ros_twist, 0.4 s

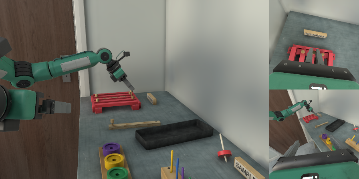R 439 -163 222, 48 79 -37, 86 -51 3, 110. L 825 437 80, 60 -7 -80, -12 -99 0, 11. Base. Camera 478 -686 386, 30 92 -26, 95 -31 -2

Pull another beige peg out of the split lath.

right_twist: {linear: {x: 0.000, y: -0.001, z: 0.000}, angular: {x: 0.00, y: 0.00, z: 0.00}}
right_gripper: {position: 0.110}
left_twist: {linear: {x: 0.002, y: -0.086, z: 0.093}, angular: {x: 0.00, y: 0.00, z: 0.00}}
left_gripper: {position: 0.000}
cmd_vel: {linear: {x: 0.000, y: 0.000}, angular: {z: 0.000}}
